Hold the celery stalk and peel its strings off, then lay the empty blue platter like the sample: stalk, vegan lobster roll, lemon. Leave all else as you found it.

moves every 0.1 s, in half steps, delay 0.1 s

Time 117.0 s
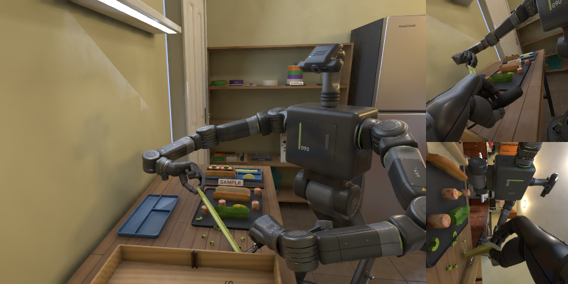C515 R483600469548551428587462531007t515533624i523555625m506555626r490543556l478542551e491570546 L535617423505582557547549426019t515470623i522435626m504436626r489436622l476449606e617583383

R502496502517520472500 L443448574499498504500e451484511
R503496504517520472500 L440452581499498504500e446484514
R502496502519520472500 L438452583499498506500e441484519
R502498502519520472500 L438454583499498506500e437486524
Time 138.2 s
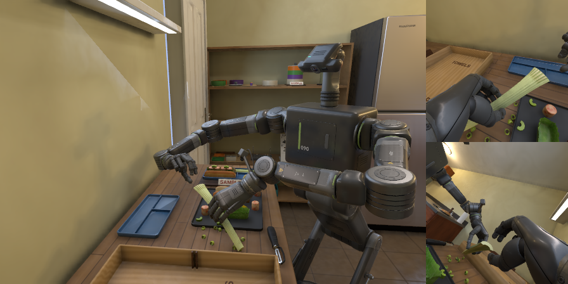C515 R475592481548550428530413460031t514523624i524570625m506570625r490541564l478540558e496570574 L500605446471585545584500554021t516471624i521435625m504435625r487437622l473438609e596562387

L505410430488498492500
Rr500499501l501500501 L507428407484498489500e522430486
Rr500499501 L506448393481498487500
L507472385479498486500
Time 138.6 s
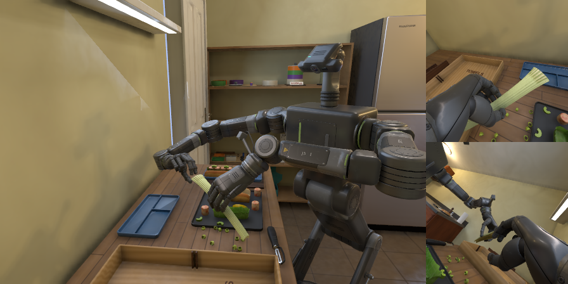C515 R475592481548550428530413460031t514523624i524570625m506570625r490541565l479539559e496570574 L500592432476590537584500555021t516471624i521435625m504435625r488437622l473438609e599552384

L508488382479496484500
Rr500500501 L508500382477496484500
L508508382477496486500e511484496
L507526387479498486500
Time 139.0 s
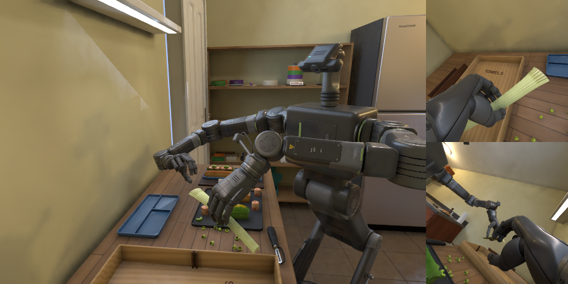C515 R475592481548550428530413460031t514523624i524570625m506570625r490540566l479539560e496570574 L501591406486597521582500557021t516471624i521435625m504435625r488437622l473438609e604546382

L508540393481498487500
L507556407484498489500
L507562421484498491500
L506550446489498494500t499487496
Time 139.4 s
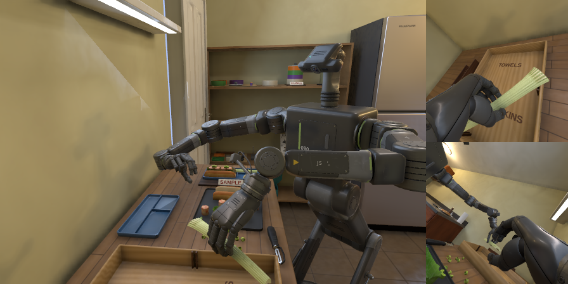C515 R475592481548550428530413460031t514523624i524570625m506570625r490540566l479539560e496570574 L502602386494599509582499558021t516471624i521435625m504435625r488437622l473438609e604549382

L504532469493498497500
L503516485
hold
L502498500498500500500
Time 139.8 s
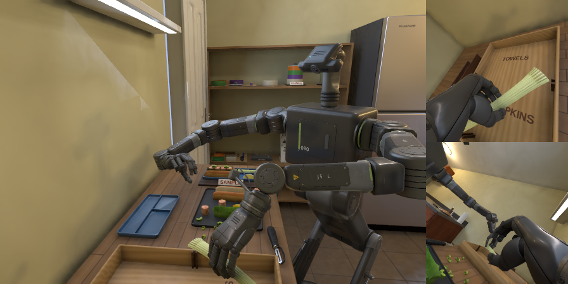C515 R475592481548550428530413460031t514523624i524570625m506570625r490540566l479539560e496570574 L502606382496600506581500558021t516471624i521435625m504435625r488437622l473438609e604551382

hold
hold
B500500497
B500501490
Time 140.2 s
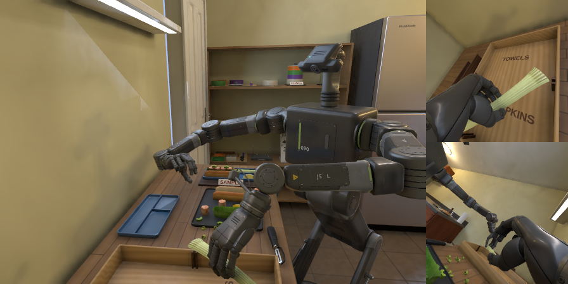C515 R475592482548550428530413460031t514523624i524570625m506570625r490540566l479539560e496570574 L502606382496600506581500558021t516471624i521435625m504435625r488437622l473438609e603551382

B501502479
B502503467
B502504456
B502504447
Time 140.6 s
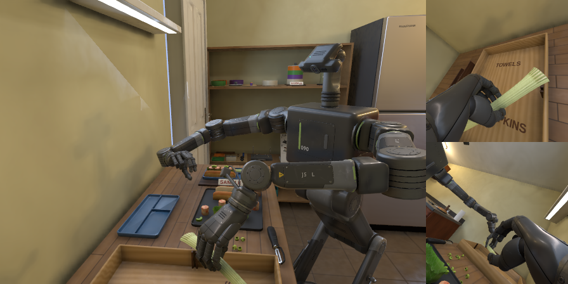C515 R474592490542550424527413458031t514523624i524570625m506570625r490540566l479539560e501570580 L494606389496600506585500552021t516471624i521435625m504435625r488437622l473438609e596551382

B503505439
B503505433
B503506427
B503506423
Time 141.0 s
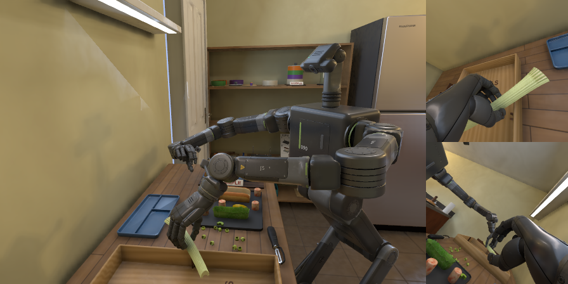C515 R475592517525550417517413453031t514523624i524570625m506570625r490540566l479539560e522570600 L472606414497600507595500532021t516471624i521435625m504435625r488437622l473438609e568551385

B503507422
B503506423
B504506424
Lt498487497r500504498 B504506426
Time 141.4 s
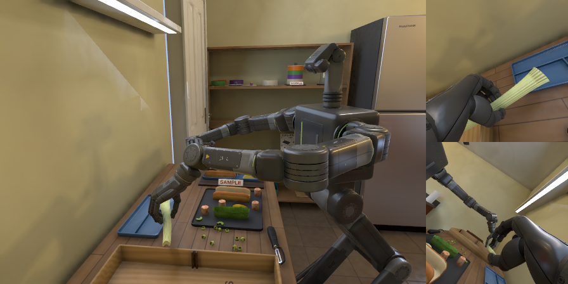C515 R482592545505550413506413450031t514523624i524570625m506570625r490540566l479539560e547570614 L455606445499600507600500509021t516471624i521435625m504435625r488437622l473438609e542551394

R502498500 B503506431
B502505439
B502504447
B502504455
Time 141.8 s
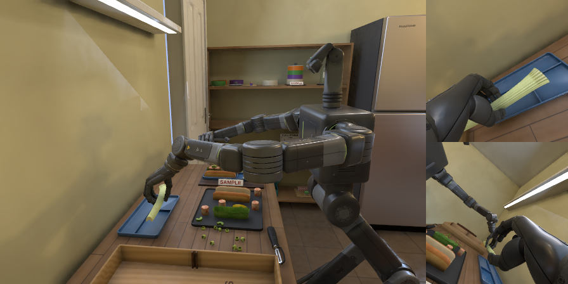C515 R493592565488550414496413450031t514523624i524570625m506570625r490540566l479539560e569570621 L447606472500600507600500490021t515471624i521435625m504436625r487437621l473438609e523551406

B502503465
B501502477
B500501488
hold
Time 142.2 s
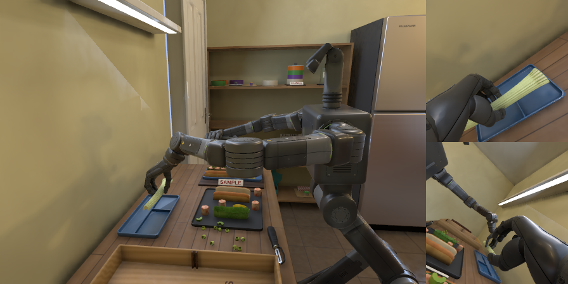C515 R498592573482550415492413451031t514523624i524570625m506570625r490540566l479539560e579570623 L445607484501600507599500483021t515471624i521435625m504436625r487437621l473438609e516551412

L504496497
Lr501502499
hold
hold
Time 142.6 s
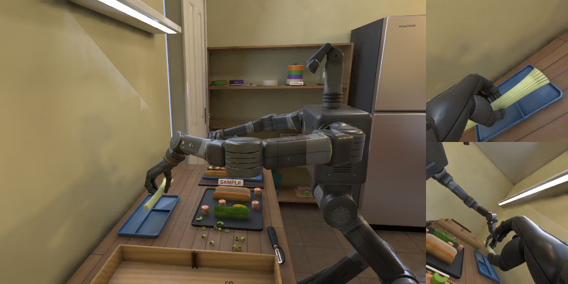C515 R498592573482550415492413451031t514523624i524570625m506570625r490540566l479539560e579570623 L445606484501600507599500483021t515471624i521435625m504436625r488437621l473438609e516551412

hold
L500498498
L492502500
L480510502
L459524508502504500500
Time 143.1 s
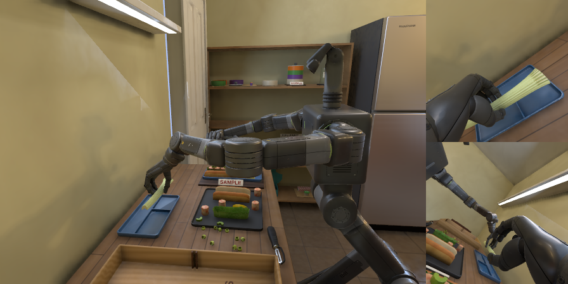C515 R498592573482550415492413451031t514523624i524570625m506570625r490540566l479539560e579570623 L444607484501600507599500483021t515471624i521435625m504436625r488437621l473438609e516552413

L439534512
L429540513502506500500
L430540515502504502500
L445530510502504502500
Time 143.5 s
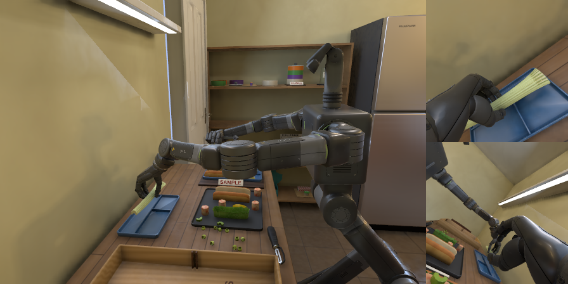C515 R498592573482550415492413451031t514523624i524570625m506570625r490540566l479539560e579570623 L432614487502600508598500480021t515471624i521435625m504436625r488436621l473438609e513558426

L467518506
L486506501
hold
hold
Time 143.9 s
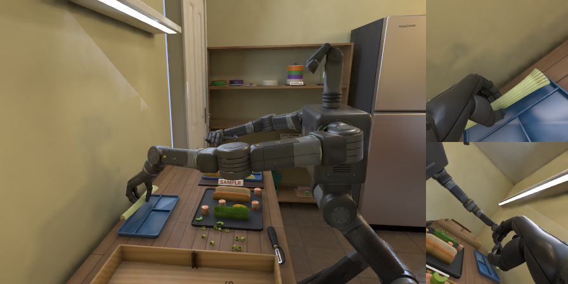C515 R498592573482550415492413451031t514523624i524570625m506570625r490540566l479539560e579570623 L426618488502600509598500478021t515471624i521435625m504436625r488436621l473438609e512561432

hold
L500508498
L500522498502500502500
L502536498
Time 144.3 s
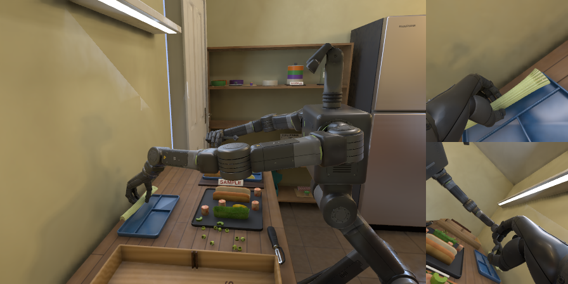C515 R498592573482550415492413451031t514523624i524570625m506570625r490540566l479539560e579570623 L425620489501600509598501478021t515471624i521435625m504436625r488436621l473438609e512562433

L501540496502500500500
L502536498
L502528498
L502514498
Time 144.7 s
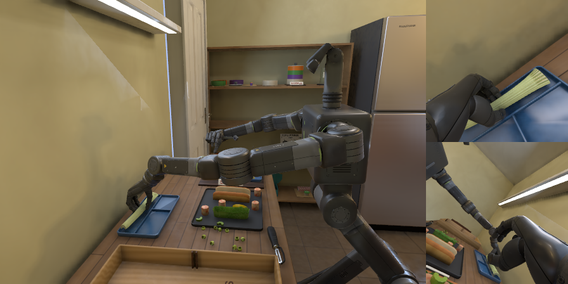C515 R498592573482550415492413451031t514523624i524570625m506570625r490540566l479539560e579570623 L425628488502600510598500478021t515471624i521435625m504436625r488436621l473438609e513566434

Lt500486496m501502499r500502499
hold
hold
hold
Lt500493498i500504499m500501500r500501500
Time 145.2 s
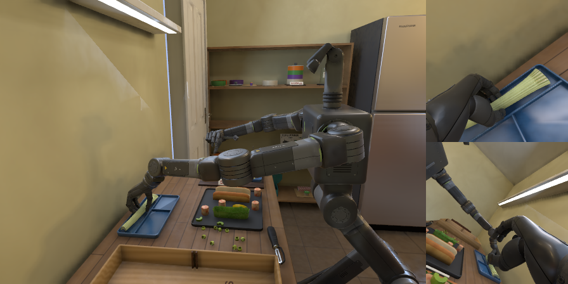C515 R498592573482550415492413451031t514523624i524570625m506570625r490540566l479539560e579570623 L425628488501600510598501478021t515471624i521435625m504436624r488436621l473438609e513567434

L502498500t499500500i499500500m500499500r500500501
L502496500t500501500i500499500r500499500l500499500
L504492497t500501500i500498500m500498500r500498500l500498500e498490500
L504482497t500501500i500498500m500497501r500497499l500497500
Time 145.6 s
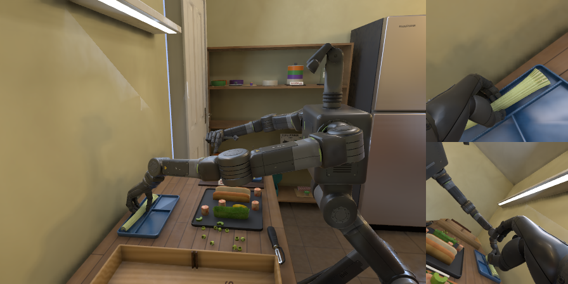C515 R498592573482550415492413451031t514523624i524570625m506570625r490540566l479539560e579570623 L425628488502600510598501478024t515474625i521434625m504435624r488435621l473437609e513566434

L504468497t500502500i500497500m500496500r500497500l500497500
L507444495502500502500t500503500r500497500l500494500
L515428491505498505500t500502500m500499500l500493500
L533434481512498510500m500500501r500498500
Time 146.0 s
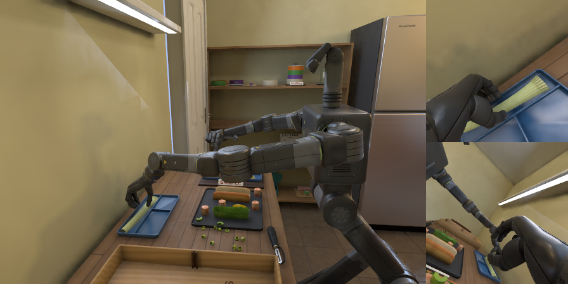C515 R498592573482550415492413451031t514523624i524570625m506570625r490540566l479539560e579570623 L426620488501599511598502479029t515476625i521431626m504431624r488432621l473432609e513563432

L556454473519498515500m500500501
L573466466526496519500e537492371
L587472463531496523500
L595474462533496524500
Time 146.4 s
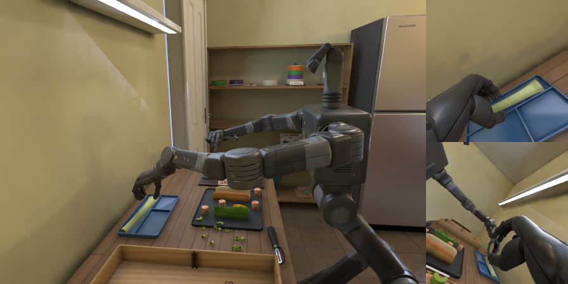C515 R498592573482550415492413451031t514523624i524570625m506570625r490540566l479539560e579570623 L436611483489597524597515482030t515476625i521431626m504431625r488430621l473428609e516559412

L596476461533496524500
L595476464533496526500t500499500
L595478464533496526500
L595478462533496526500
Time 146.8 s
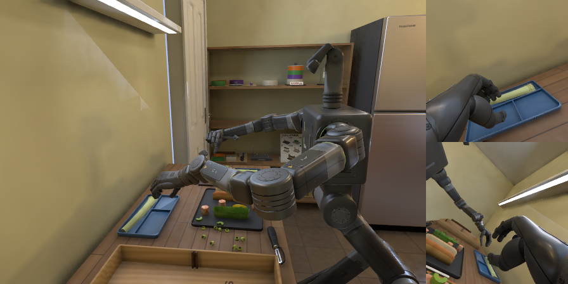C515 R498592573482550415492413451031t514523624i524570625m506570625r490540566l479539560e579570623 L456605476470584546592538492029t515476625i521431626m504431625r488430621l473428609e534568384

L595478462533496526500
L591480462531496525500e592532440
L583482466529498523500
L568484473524498520500
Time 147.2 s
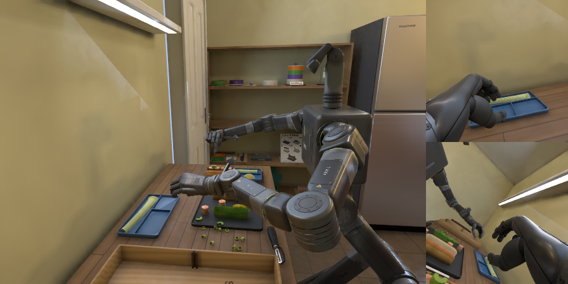C515 R498592573482550415492413451031t514523624i524570625m506570625r490540566l479539560e578570623 L471601469457568559586552503029t515475625i521431626m504431625r488430621l473428609e548574374

L548490483519498513500
L527494491512500508500
L509498496505500503500
L502500498
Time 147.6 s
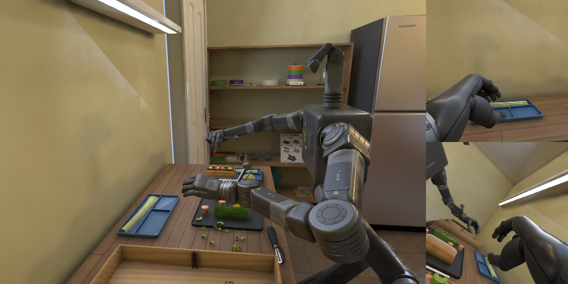C515 R498592573482550415492413451031t514523624i524570625m506570625r490540566l479539560e578570623 L479599466451557566581558510029t515475625i521431626m504431625r488430621l473428609e559577368

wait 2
L502498500
hold
B500503500
B501510502
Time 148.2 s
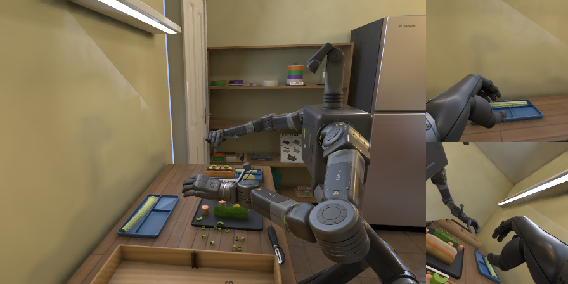C515 R498592573482550415492413451031t514523624i524570625m506570625r490540566l479539560e578570622 L479599466451557566581558510029t515475625i521431626m504431625r488430621l473428609e559577368

B503521504
B504533506
B505543507
B506551509
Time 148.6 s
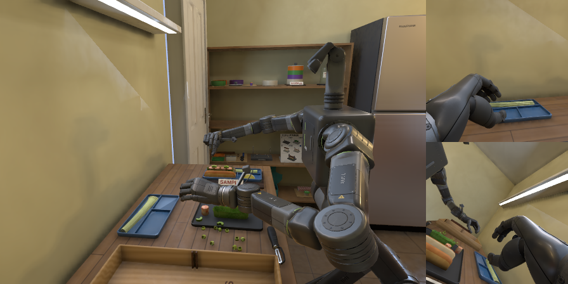C515 R494592562483550415493413451031t514523624i524570625m506570625r490540566l479539560e575570614 L477599455450557565581558511029t515475625i521431626m504431625r488430621l473428609e558577360

B507558510
B507561511
B507563511
B507562511
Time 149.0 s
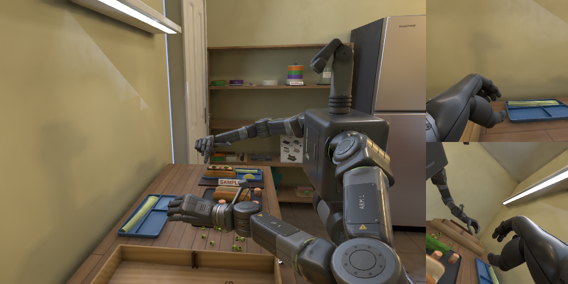C515 R484592529486550415495413450031t514523624i524570625m506570625r490540566l479539560e563570583 L471599422448557563580558514029t515475625i521431626m504431625r488430621l473428609e555577328

B507561511
B506557510
B506550508
B505543507
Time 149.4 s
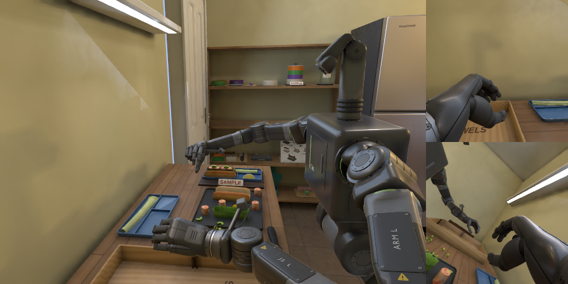C515 R477592500489550414496414450031t514523624i524570625m506570625r490540566l479539560e554570557 L467599393446557562580558516029t515475625i521431626m504431625r488430621l473428609e554577302

B504532506
B503522504
B501510502
hold
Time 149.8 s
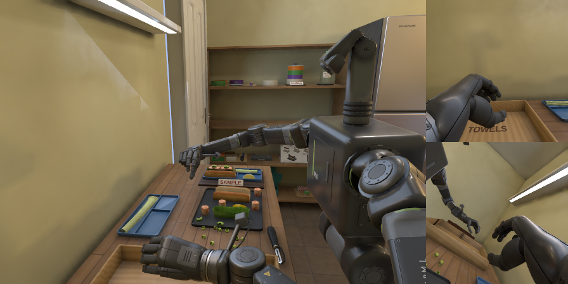C515 R474592489490550414497414450031t514523624i524570625m506570625r490540566l479539560e550570547 L465599381445557561580558517029t515475625i521431626m504431625r488430621l473428609e554577292

hold
hold
hold
hold
